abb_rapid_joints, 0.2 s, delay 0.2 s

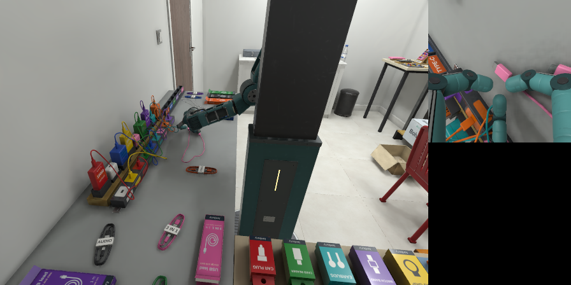R joints -98 12 56 -81 -80 -52, 218 413 20, 56 35 -75, -81 4 -59, 19, tips 0 -18 136, 15 9 136, -15 9 136. Torso joints 822. Base. Camera -819 175 580, 85 8 -53, 10 -99 1
MoveAbsJ [-98.2,12.4,56.2,-81.4,-80.3,-51.6], vmax, fine, tool0;
g_MoveTo 19.1;
Set_thumb [0.0,-18.5,136.1];
Set_index [15.1,8.7,136.0];
Set_middle [-15.3,8.8,136.5];
Set_torso [821.5];
Set_base [0.0,0.0,0.0];

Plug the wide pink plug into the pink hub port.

MoveAbsJ [-96.2,14.4,56.6,-75.7,-78.4,-66.2], vmax, fine, tool0;
g_MoveTo 19.4;
Set_thumb [0.0,-18.5,135.8];
Set_index [15.6,8.8,136.2];
Set_middle [-15.4,8.7,136.3];
Set_base [0.1,0.0,0.0];
